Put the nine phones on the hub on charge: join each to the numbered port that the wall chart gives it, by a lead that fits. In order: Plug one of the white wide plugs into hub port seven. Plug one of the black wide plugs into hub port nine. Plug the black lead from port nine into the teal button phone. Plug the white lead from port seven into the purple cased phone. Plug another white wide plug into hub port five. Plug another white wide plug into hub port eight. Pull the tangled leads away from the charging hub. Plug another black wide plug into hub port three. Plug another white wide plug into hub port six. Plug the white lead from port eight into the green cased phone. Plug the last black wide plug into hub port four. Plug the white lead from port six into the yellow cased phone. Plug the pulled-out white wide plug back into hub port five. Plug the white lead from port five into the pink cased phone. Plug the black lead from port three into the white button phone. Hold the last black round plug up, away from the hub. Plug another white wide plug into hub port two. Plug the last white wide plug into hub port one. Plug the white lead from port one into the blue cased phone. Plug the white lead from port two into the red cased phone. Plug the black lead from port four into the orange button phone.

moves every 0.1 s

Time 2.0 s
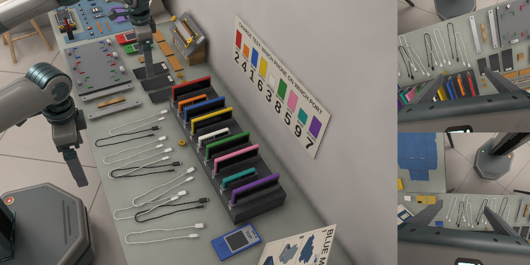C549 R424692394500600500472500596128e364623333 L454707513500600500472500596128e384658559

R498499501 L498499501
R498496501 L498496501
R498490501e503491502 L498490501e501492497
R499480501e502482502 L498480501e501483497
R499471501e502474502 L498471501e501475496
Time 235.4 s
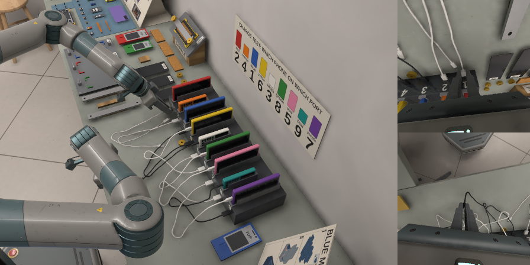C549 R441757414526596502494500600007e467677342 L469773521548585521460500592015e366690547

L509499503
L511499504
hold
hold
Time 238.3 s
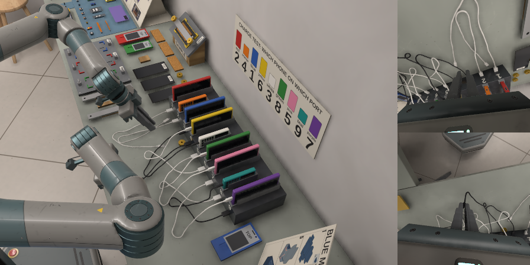C549 R442757414526597502494500600007e467677342 L457760484548588504492500600014e370683546

L494535467500509502500e515520487
L496539483
L498537494
L499531498
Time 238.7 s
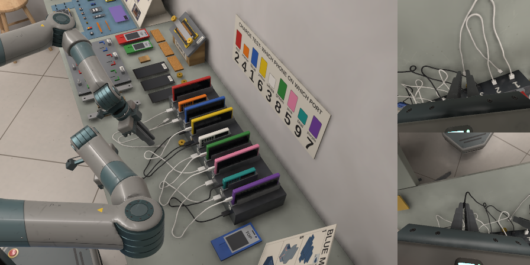C549 R442757414526597502494500600007e467677342 L456773478547588501498500600014e374689542

L499524500
L499516500
L499509499
hold
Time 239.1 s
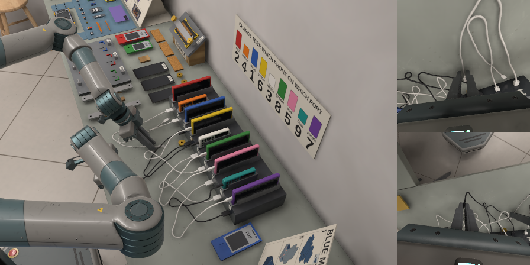C549 R442757414526597502494500600007e467677342 L456778478547588501498500600014e374694541

hold
L499500500
L499500500500500500486
hold
hold
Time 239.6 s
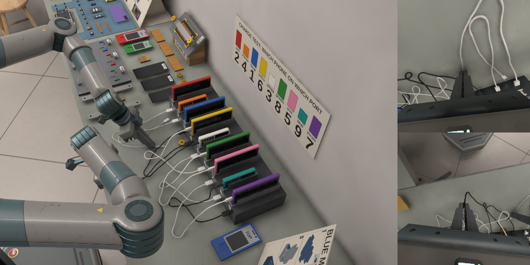C549 R442757414526597502494500600007e467677342 L456778478547588501498500600002e374694541

hold
hold
hold
L498499503500493500500
L497497505500487500500
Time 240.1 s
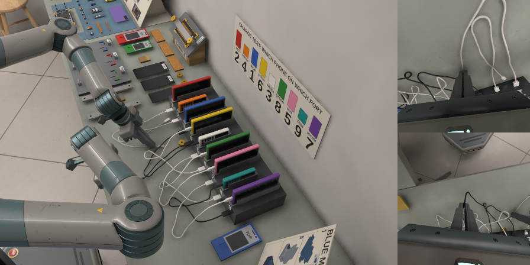C549 R442757414526597502494500600007e467677342 L456778478547588503494500600002e374694541

L495497507500481500500
L495497507500479500500
L495497508500478500500
L495497508500478500500
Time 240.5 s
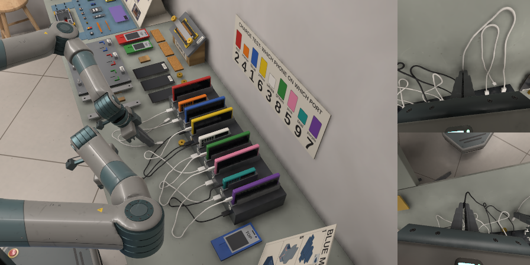C549 R442757414526597502494500600007e467677342 L454778481545588513471501596002e375697539

L494499508501477500500
L494500508501477500500
L495500507501479500500
L496500507501482500514
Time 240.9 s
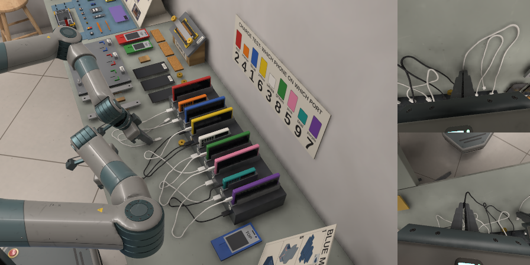C549 R442757414526597502494500600007e467677342 L453778484540588524448500585002e378700536

L497501505500487500500
hold
hold
hold
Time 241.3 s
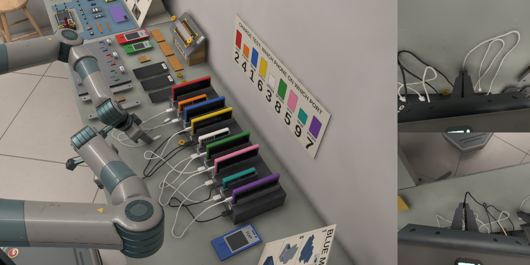C549 R442757414526597502494500600007e467677342 L452778485538588527441500581015e379701534

hold
L499497500
L500491500
L501483501500500501505
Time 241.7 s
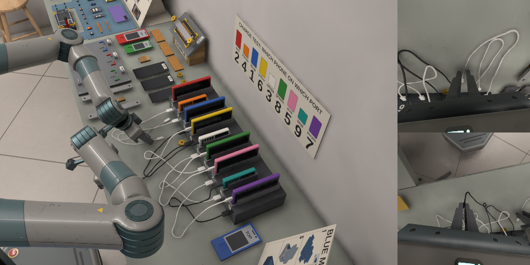C549 R442757414526597502494500600007e467677342 L452777485538588528441500581021e379701534

L505476504498500503500
L509472507496500505500
L514473511495500507500
L517477513493500509500
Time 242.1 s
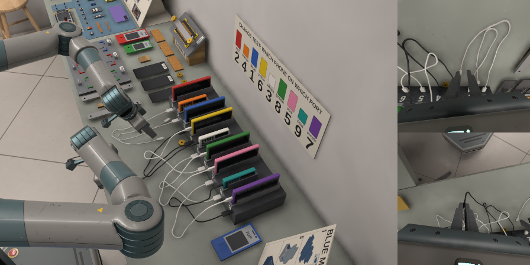C549 R442757414526597502494500600007e467677342 L456769487532592524441500581021e380695536

L517483513493500509500
L516487512493500509500
L513491510494500507500
L510494508496500506500
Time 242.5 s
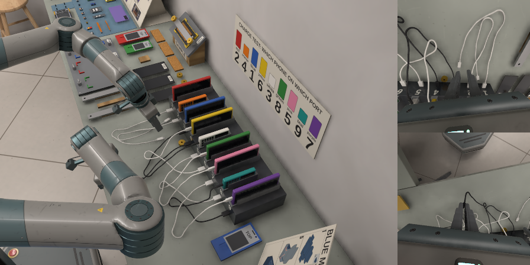C549 R442757414526597502494500600007e467677342 L461765491523596517441500581021e382690536

L506497505
L503498502499500501500
hold
hold
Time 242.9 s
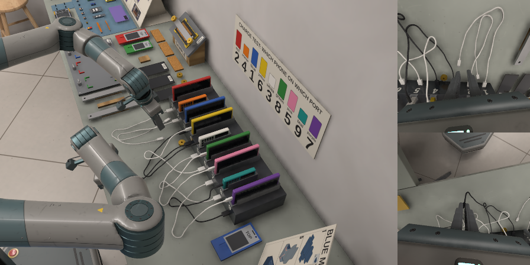C549 R442757414526597502494500600007e467677342 L462765492521597515441500581021e383689535

L499499500500500500500
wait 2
L499502498503504496500
L499505496506508491500
L498508494509511487500
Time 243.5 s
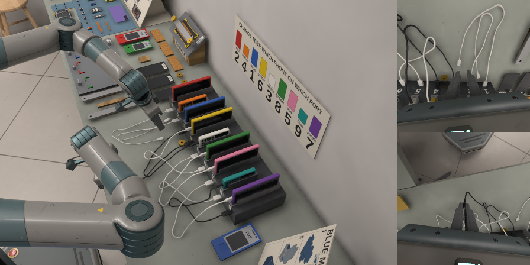C549 R442757414526597502494500600007e467677342 L463765492525595517444500583021e382690536

L499509493509512485500
L499510493509512485500
L499512493508512485500
L499515493507512484500
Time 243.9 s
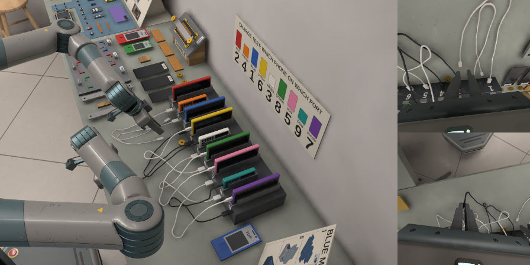C549 R442757414526597502494500600007e467677342 L463769490543588522455499589021e378694538

L499517493506512484500
L498518493505510487500
L499517495504507490500
L499515496
